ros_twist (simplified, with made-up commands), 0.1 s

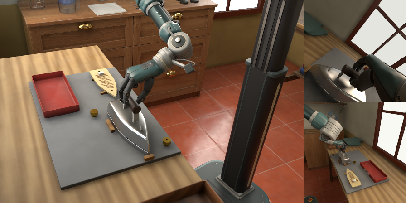R 496 -56 123, 33 -6 -94, 93 -17 34, 21, tips 15 30 124, 24 66 125, 6 66 125, -10 41 57, -22 41 51. Base. Camera 946 622 669, -51 -66 -55, -81 59 5

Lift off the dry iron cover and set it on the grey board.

twist: {linear: {x: 0.000, y: 0.000, z: 0.000}, angular: {x: 0.00, y: 0.00, z: 0.00}}
gripper: {position: 0.007}
thumb: {thumb_x: 0.000, thumb_y: 0.000, thumb_z: 0.000}
index: {index_x: 0.000, index_y: 0.000, index_z: 0.000}
middle: {middle_x: 0.000, middle_y: 0.000, middle_z: 0.000}
ring: {ring_x: 0.000, ring_y: 0.000, ring_z: 0.000}
little: {little_x: 0.000, little_y: 0.000, little_z: 0.000}
cmd_vel: {linear: {x: 0.000, y: 0.000}, angular: {z: 0.00}}
